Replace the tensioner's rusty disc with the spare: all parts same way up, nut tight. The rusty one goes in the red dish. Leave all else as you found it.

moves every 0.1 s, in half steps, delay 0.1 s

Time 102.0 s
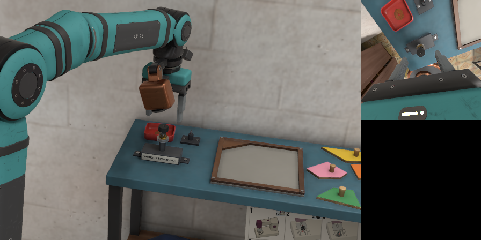C526 R502665586501600500594500465070

R498452499
R498474499
hold
hold
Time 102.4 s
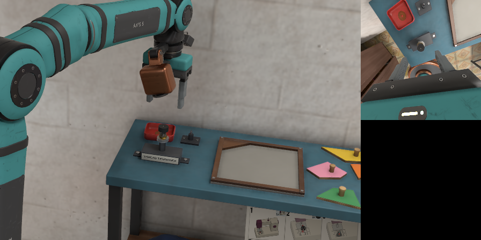C526 R502657586500600500594500465070

hold
hold
hold
hold
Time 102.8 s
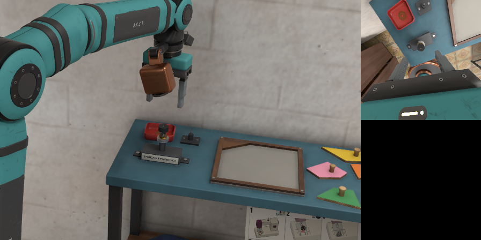C526 R502657586500600500594500465070

hold
hold
hold
hold
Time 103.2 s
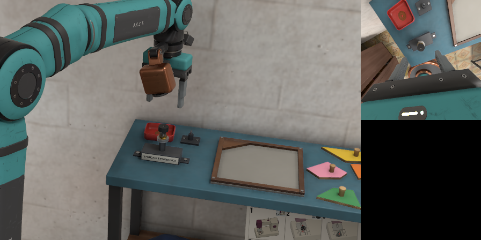C526 R502657586500600500594500465070

done
